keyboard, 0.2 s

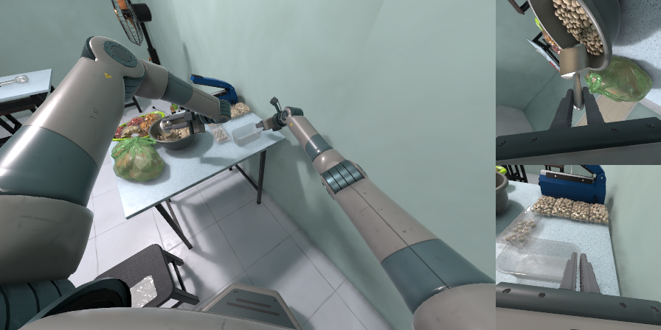R 60 540 783, -46 61 65, 82 0 57, 7. L -343 425 621, -94 31 13, 16 74 -65, 21. Camera 603, 0 74 67, 100 0 0

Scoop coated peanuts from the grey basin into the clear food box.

L> d5 f9 w5 i1 q1 l2 x21
